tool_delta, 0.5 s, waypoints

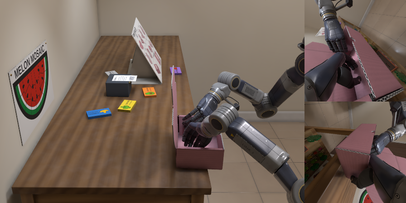R 136 646 1166, -78 62 9, -8 5 -100, 19, tips 14 33 123, 20 69 125, 4 65 125, -12 64 122, -28 66 110. L 140 665 1020, -42 91 4, -5 2 -100, 29, tips 15 -25 124, 21 -70 125, 5 -69 125, -13 -70 121, -27 -71 109. Base. Camera 1464, 0 42 91, 100 1 0

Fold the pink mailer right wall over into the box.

R501494501500501500484t503517495i500488497m501491497r500499500l500500500 L505500509498501501504t499500500i503491502m500500500r500499500l500500500 B500500500
